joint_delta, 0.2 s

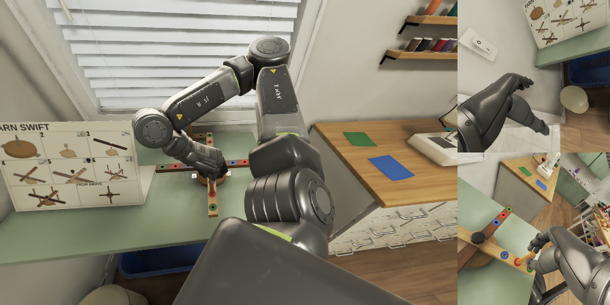R joints 132 61 -131 134 -62 109 33, 229 -329 998, 1 -7 -100, -83 -56 3, 15, tips 15 31 124, 24 60 125, 6 62 125, -10 42 56, -22 42 51. L joints 45 72 -20 125 80 -82 18, 400 296 1041, -1 0 -100, -91 42 0, 96, tips 15 12 123, 21 -106 124, 4 -106 125, -13 -107 122, -28 -104 102. Torso joints 288. Base. Head -62 43. Camera 51 -74 1383, 31 -65 -69, -89 -46 4

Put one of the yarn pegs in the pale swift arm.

R524500504499523514498504t500498500i500502500m500503500r500500500l501499501 L499500500500499501500500 B500500500
